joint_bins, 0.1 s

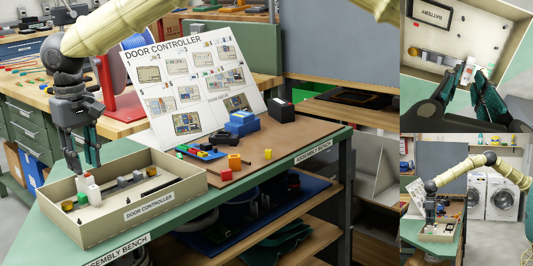R joints 127 -14 29 63 -18 -64 38, 869 175 104, 2 0 -100, 4 100 0, 30. Torso joints 541. Camera -14 570 487, 72 -59 -35, -66 -75 -10

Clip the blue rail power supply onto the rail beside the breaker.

139 135 125 149 124 154 129 84 128
